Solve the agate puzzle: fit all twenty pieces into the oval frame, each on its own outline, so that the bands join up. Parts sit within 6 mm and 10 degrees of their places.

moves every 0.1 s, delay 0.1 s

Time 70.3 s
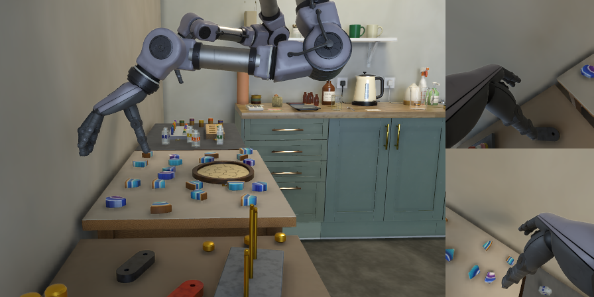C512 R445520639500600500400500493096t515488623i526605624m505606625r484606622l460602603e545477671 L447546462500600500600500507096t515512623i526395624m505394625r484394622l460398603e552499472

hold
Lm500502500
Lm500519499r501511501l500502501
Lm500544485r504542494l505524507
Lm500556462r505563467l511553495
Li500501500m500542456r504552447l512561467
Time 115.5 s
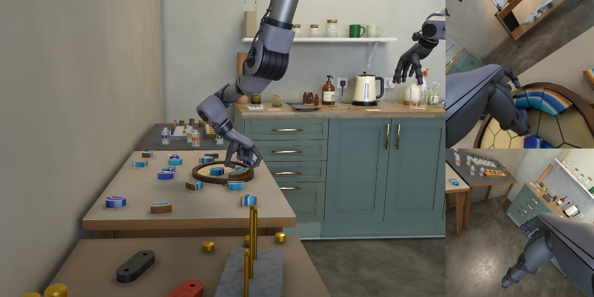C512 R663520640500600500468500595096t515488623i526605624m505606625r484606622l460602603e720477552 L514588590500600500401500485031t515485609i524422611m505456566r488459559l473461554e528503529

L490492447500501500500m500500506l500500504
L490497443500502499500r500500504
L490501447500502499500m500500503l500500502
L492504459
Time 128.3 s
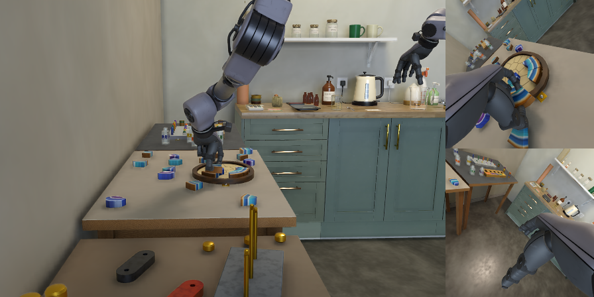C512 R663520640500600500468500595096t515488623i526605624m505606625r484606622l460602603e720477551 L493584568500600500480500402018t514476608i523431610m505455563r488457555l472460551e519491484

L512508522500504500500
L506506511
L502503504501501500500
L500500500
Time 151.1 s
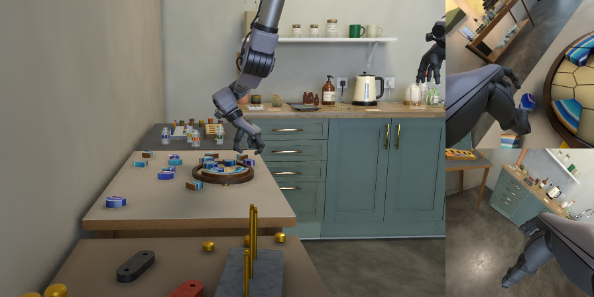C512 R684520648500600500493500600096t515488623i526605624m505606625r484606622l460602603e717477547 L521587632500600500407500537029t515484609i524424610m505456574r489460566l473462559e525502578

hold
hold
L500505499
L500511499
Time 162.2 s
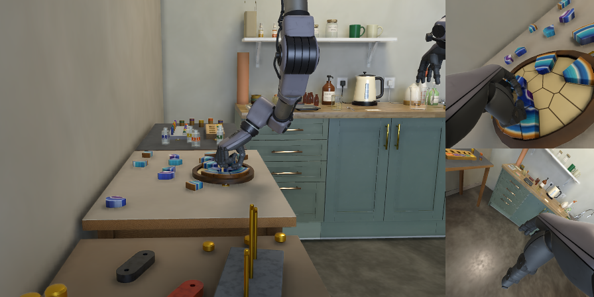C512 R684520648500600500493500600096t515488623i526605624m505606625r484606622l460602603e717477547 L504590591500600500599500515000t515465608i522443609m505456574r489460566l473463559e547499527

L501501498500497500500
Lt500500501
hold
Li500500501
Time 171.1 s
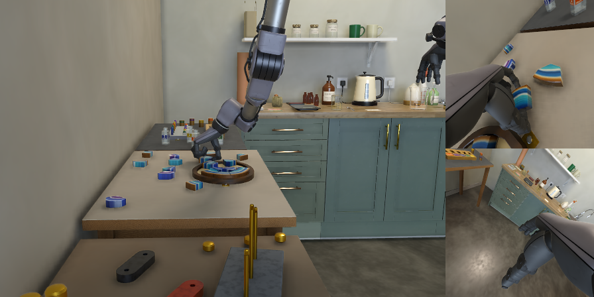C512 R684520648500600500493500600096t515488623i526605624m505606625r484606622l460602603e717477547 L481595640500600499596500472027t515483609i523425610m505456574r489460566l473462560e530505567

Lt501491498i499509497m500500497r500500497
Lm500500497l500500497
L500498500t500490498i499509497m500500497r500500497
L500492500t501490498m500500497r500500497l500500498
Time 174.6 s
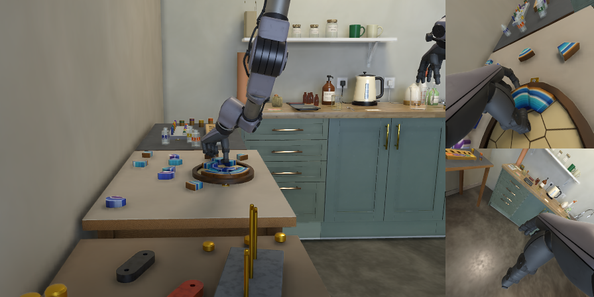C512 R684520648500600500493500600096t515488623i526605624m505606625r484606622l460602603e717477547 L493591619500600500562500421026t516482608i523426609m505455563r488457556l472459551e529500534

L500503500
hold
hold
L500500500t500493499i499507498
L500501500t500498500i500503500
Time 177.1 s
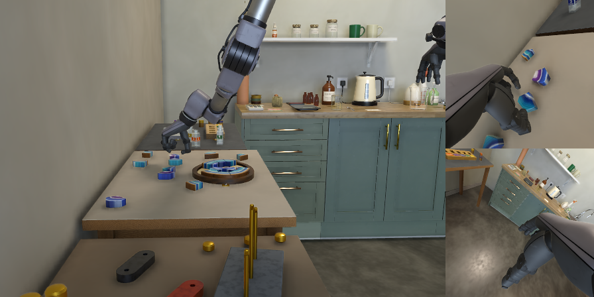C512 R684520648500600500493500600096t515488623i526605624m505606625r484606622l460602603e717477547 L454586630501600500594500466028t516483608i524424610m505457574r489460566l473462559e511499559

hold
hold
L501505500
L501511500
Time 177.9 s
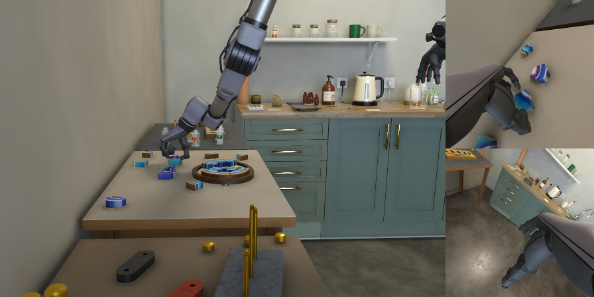C512 R684520648500600500493500600096t515488623i526605624m505606625r484606622l460602603e717477547 L453592630500600500594500467028t516483608i524424610m505457574r489460566l473462559e513500564

L500505500t500494500i500505500
Lt500494500
Li500505500
L500500500t500501500i500501500
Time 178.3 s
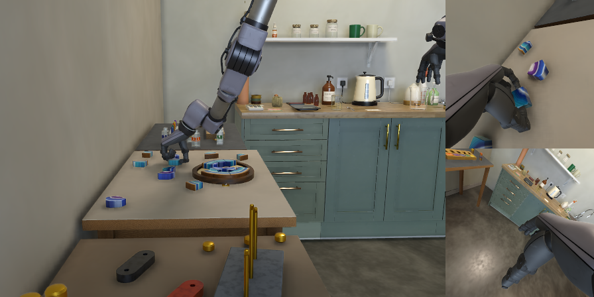C512 R684520648500600500493500600096t515488623i526605624m505606625r484606622l460602603e717477547 L453595630500600500594500467022t516479608i523427610m505457574r489460566l473462559e514500566

Lt500498499i500504498m500500498r500500498l500500499
Lt500494498i499507497m500500497r500500497l500500497
Lt501492498m500500497
L500498500t501492499i500508498m500500497r500500497
L500492500t501492499m500500497r500500497l500500498
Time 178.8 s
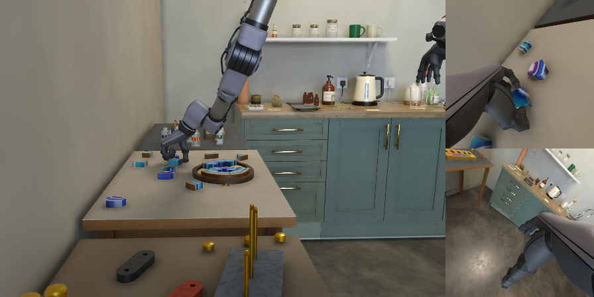C512 R684520648500600500493500600096t515488623i526605624m505606625r484606622l460602603e717477547 L453595630500600500594500467020t515478608i523429609m505457571r489460564l473462557e514500566

L500486499m500500497l500500498
L506481493500501501500m500500497r500500497l500500498
L514478486500502500500i499508497m500500497l500499498
L524481475499503500500m500500497r500499497l500499498
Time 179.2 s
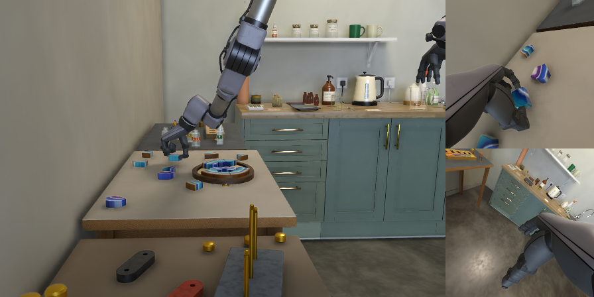C512 R684520648500600500493500600096t515488623i526605624m505606625r484606622l460602603e717477548 L454589629500600500594500466020t515478608i523429609m505456568r489460561l473462555e513500559

L530486468500503500500
L536493463500503500500m500500497r500499498l500499498
L538498461500504499500
L539500461500504499500m500499498r500499498
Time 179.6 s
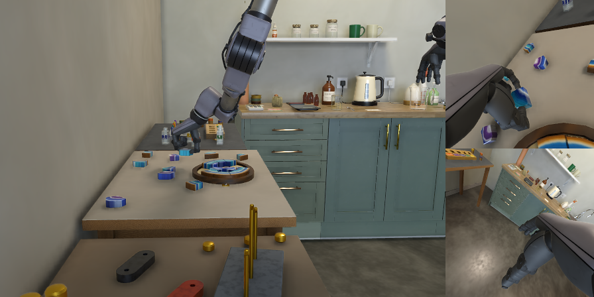C512 R684520648500600500493500600096t515488623i526605624m505606625r484606622l460602603e717477548 L467583616499600500593501462020t515478609i523429609m505456565r488459558l473461553e515498539

L538501460500504500500
L538501461500504500500r500499499l500499499
L537500462500504499500
L535501464500504499500
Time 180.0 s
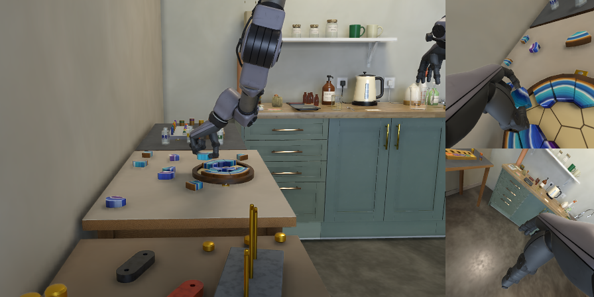C512 R684520648500600500493500600096t515488623i526605624m505606625r484606622l460602603e717477548 L484583599499600500590501457021t515478609i523429609m505456563r488458556l472461551e525493521

L531501468500503500500
L523503477500502500500
L514506485500502499500
L507509493
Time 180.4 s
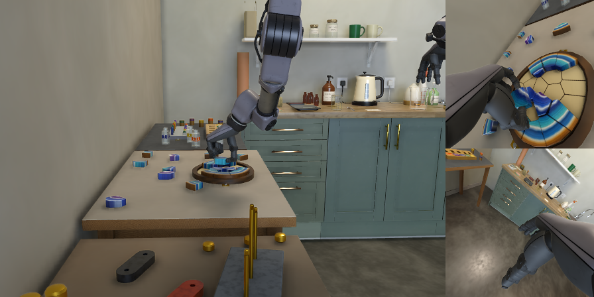C512 R684520648500600500493500600096t515488623i526605624m505606625r484606622l460602603e717477548 L498583586499600500588501452021t515478609i523429609m505455563r488458556l472460551e535488510

L502510498
L500506500
Lt502492497r500499500
L500500500
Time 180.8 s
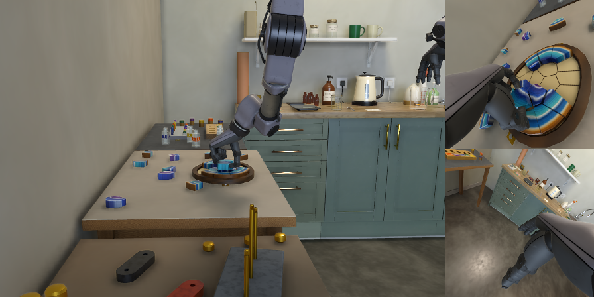C512 R684520648500600500493500600096t515488623i526605624m505606625r484606622l460602603e717477547 L500587584500600500587500451021t515478609i523429609m505455563r488458556l472460551e536489510

hold
hold
L500501500
L501503500
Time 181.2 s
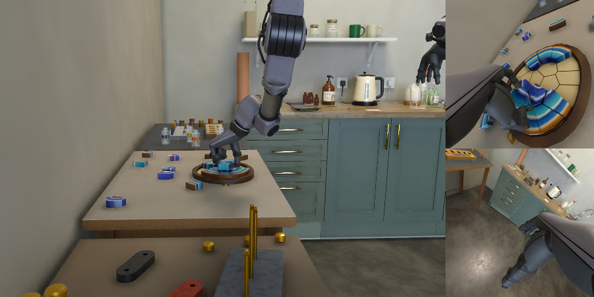C512 R684520648500600500493500600096t515488623i526605624m505606625r484606622l460602603e717477547 L500587584500600499587500451021t515478608i523429609m505455563r488457556l472460551e536489510

L501504500
L501504500
L500504500
L500504500
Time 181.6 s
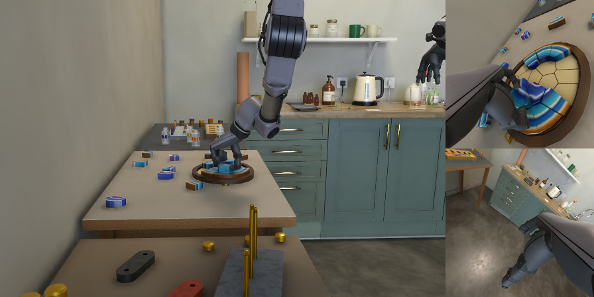C512 R684520648500600500493500600096t515488623i526605624m505606625r484606622l460602603e717477547 L500589584500600499587500451021t515478608i523429609m505455563r488457556l472460551e536489511

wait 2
L500500500
hold
Lt501494499i499506498
L500500500500502500500t501498500i500502500
L500500500500504500500t500501500i500499500
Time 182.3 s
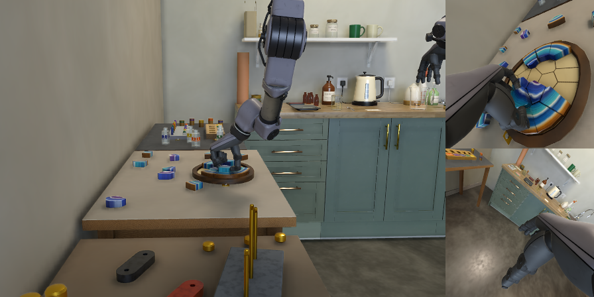C512 R684520648500600500493500600096t515488623i526605624m505606625r484606622l460602603e717477547 L500590584500600500587500451021t515478608i523429610m505455563r488457556l472460551e536490511

hold
Lt500501500
Lt500501500i500499500
L500499500t500503500i500497500
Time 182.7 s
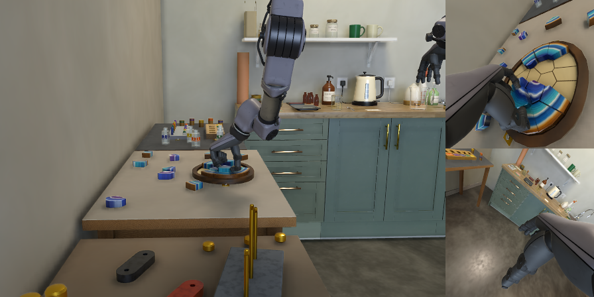C512 R684520648500600500493500600096t515488623i526605624m505606625r484606622l460602603e717477547 L500590584500600499586500448023t515480608i523427610m505455563r488457556l472460551e536490511

Lt500504499
Lt500502500m500501503r500501503l500501502
Lt500501500m500501507r500503506l500501504
Lm500501509r500503506l500501504
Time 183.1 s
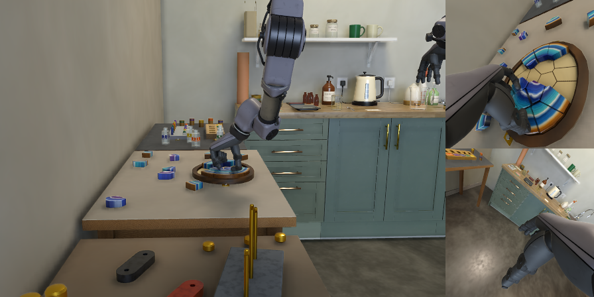C512 R684520648500600500493500600096t515488623i526605624m505606625r484606622l460602603e717477547 L500590584500600499586500448027t515483608i524424610m505456564r488457557l472460552e536489511

L500499500r500502506l500501505
L500497500m500500505r500500505l500501504
L498495500l500501504
L492492504500497500500r500500502
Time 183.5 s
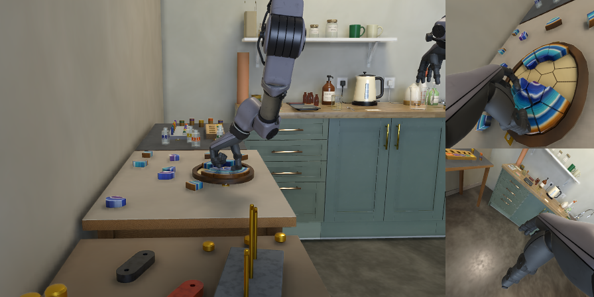C512 R684520648500600500493500600096t515488623i526605624m505606625r484606622l460602603e717477547 L500589584500600500586500448027t515483608i524424610m505457573r489460565l473462557e536489510

L485491508500493500500
L474492515500489500500
L465494520500485500500
L458496524500483501500
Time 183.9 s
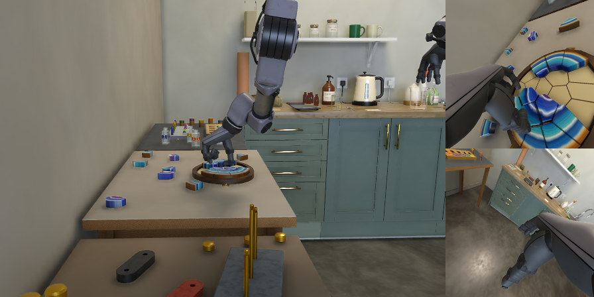C512 R684520648500600500493500600096t515488623i526605624m505606625r484606622l460602603e717477547 L492585588500600500591500460027t515483608i524424610m505457574r489460566l473462559e532490512

L457499524499482501500
L457500524499481500500
L456500525500481500500
L456500524500481501500
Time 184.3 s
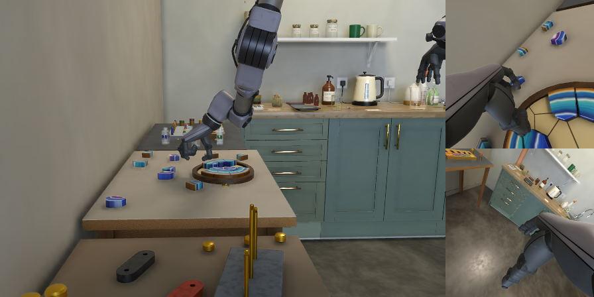C512 R684520648500600500493500600096t515488623i526605624m505606625r484606622l460602603e717477547 L470585600501600500599499489027t515483608i524424610m505457574r489460566l473462559e518496530

L456499523500481501500
L456499524500481501500
L457500523499482501500
L461500522499483500500
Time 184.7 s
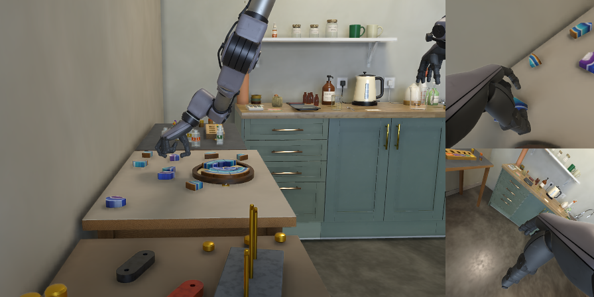C512 R684520648500600500493500600096t515488623i526605624m505606625r484606622l460602603e717477547 L451585610500600500598500518027t515483608i524424610m505457574r489460566l473462559e510498550

L465499520500485500500t500497501i500502500
L473499515500488501500t500497500i500502499
L484500509500493501500t500494499i499505498m500500498r500500498l500500499
L492500504500496500500t500499500i500501500m500500501r500500501l500500501
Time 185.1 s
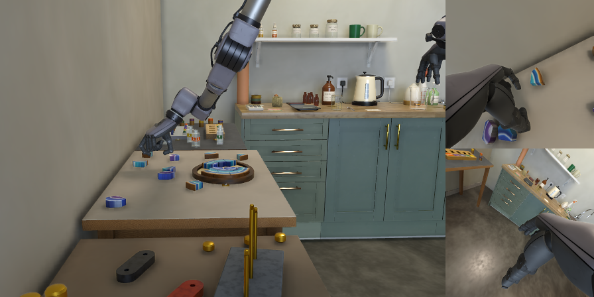C512 R684520648500600500493500600096t515488623i526605624m505606625r484606622l460602603e717477547 L440585616500600500594500534024t515481608i523426609m505457574r489460566l473462559e506497565

Lt500497500i500503500m500500499r500500499l500500499
L500500500t500502501i500499501m500500501r500500501l500500501
hold
Lt500502500
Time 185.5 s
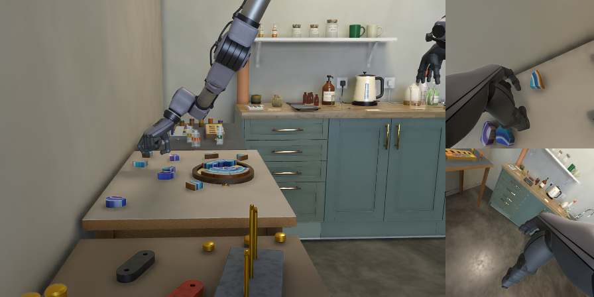C512 R684520648500600500493500600096t515488623i526605624m505606625r484606622l460602603e717477547 L438585616501600500593499537021t515479609i523428609m505457574r489460566l473462559e506497569

hold
B500504496
B501515485
B503530470
B505544456
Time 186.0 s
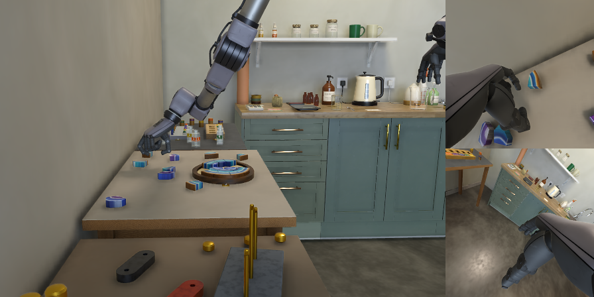C512 R684520646500600500494500600096t515488623i526605624m505606625r484606622l460602603e715477545 L438585619501600500594499535023t515480608i523427610m505457574r489460566l473462560e504497570

B506552448
B506555445
B506553447
B505545455
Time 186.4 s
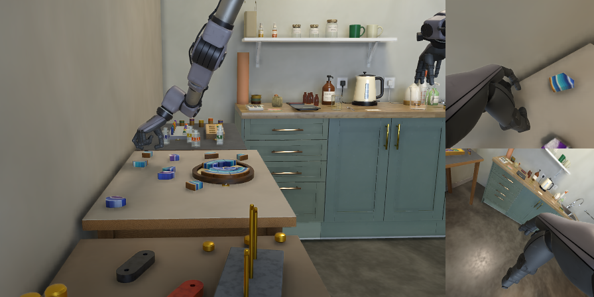C512 R674520634500600500509500600096t515488623i526605624m505606625r484606622l460602603e690477530 L427585645500600500598500520023t515480608i523427610m505457574r489460566l473462560e486497586

B504534466
B502518482
hold
hold
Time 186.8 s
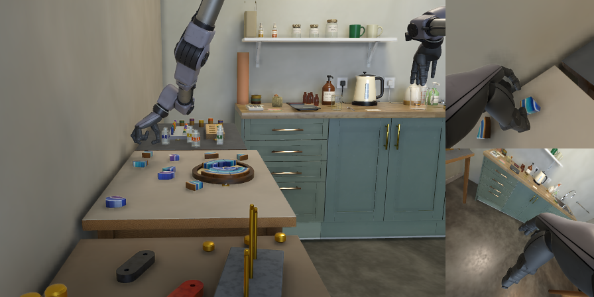C512 R667521627500600500520500598096t515488623i526605624m505606625r484606622l460602603e672477522 L421584664500600500599500510023t515480608i523427610m505457574r489460566l473462560e474497599

hold
hold
hold
hold
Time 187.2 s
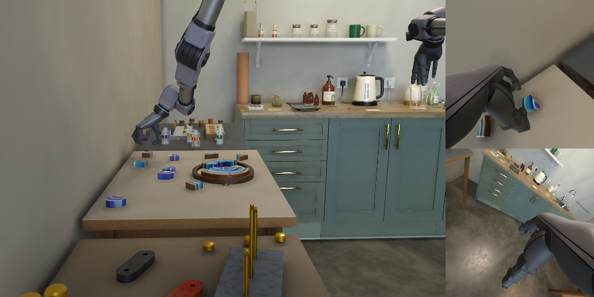C512 R667520627500600500520500598096t515488623i526605624m505606625r484606622l460602603e672477522 L422585663500600500599500510023t515480608i523427610m505457574r489460566l473462560e474497599

L499506499500501500500
L499513497
L499518497500501500500
L499519499
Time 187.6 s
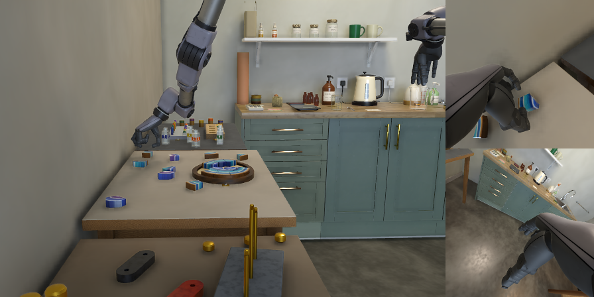C512 R667520627500600500520500598096t515488623i526605624m505606625r484606622l460602603e672477522 L422590662500600500600500509023t515480608i523427610m505457574r489460566l473462560e477497602

L500515500
L501511500t500498500i500502500
L500506500t500494500i499505500
L500502500
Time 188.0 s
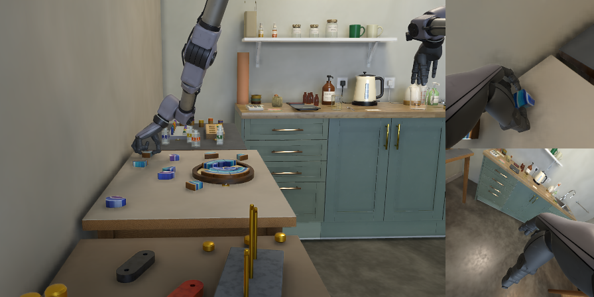C512 R667520627500600500520500598096t515488623i526605624m505606625r484606622l460602603e672477522 L422595662501600500600499509022t515479608i523428610m505457574r489460566l473462560e480496608

Lt500496500i500505500
Lt500502500i500501500
Lt501499499i500504498m500500499r500500499l500500499
Lt501495498i500506497m500500497r500500497l500500497
